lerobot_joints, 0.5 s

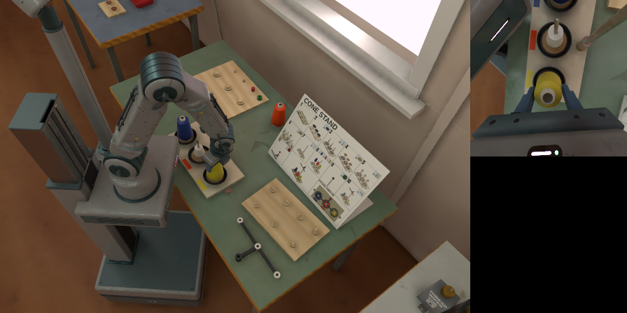R joints 7 22 24 142 5 26 53, 322 115 113, -17 14 -97, 65 76 0, 54. Torso joints 496. Base. Camera 444 -636 1236, -4 58 -82, 100 6 0
{"j1.pos": 6.7, "j2.pos": 21.8, "j3.pos": 24.3, "j4.pos": 141.5, "j5.pos": 4.8, "j6.pos": 25.9, "j7.pos": 52.6, "grip.pos": 49, "t1.pos": 496.5, "forward.pos": 0.0, "left.pos": 0.0, "turn_left.pos": 0.0}

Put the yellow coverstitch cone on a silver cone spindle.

{"j1.pos": 6.6, "j2.pos": 21.7, "j3.pos": 24.2, "j4.pos": 141.5, "j5.pos": 4.8, "j6.pos": 25.8, "j7.pos": 52.6, "grip.pos": 67, "t1.pos": 496.4, "forward.pos": 0.1, "left.pos": 0.0, "turn_left.pos": 0.0}
